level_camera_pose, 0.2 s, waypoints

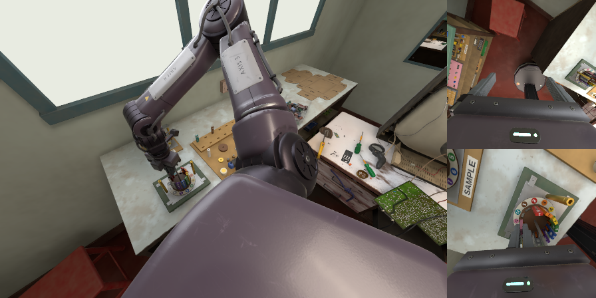R -214 529 316, 1 100 0, 94 0 -34, 5. L -473 277 -42, 0 100 0, 45 0 89, 110. Base. Head -63 50. Camera 612, 0 77 64, 100 0 0
R446632329501600500594500466005 L382569240500600500545500589110 B500500500 E500500

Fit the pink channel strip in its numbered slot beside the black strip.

R446632329501600501594500466020
